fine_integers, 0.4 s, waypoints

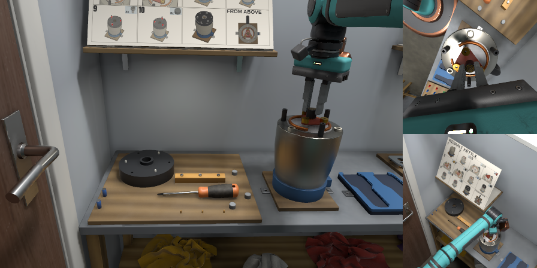R 474 85 238, 0 0 -100, 47 88 0, 21. Base. Camera -226 185 451, 89 22 -41, 25 -97 3
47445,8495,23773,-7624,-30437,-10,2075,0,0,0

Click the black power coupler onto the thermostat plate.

47448,8469,22130,-7637,-30507,-12,1089,-1,0,0
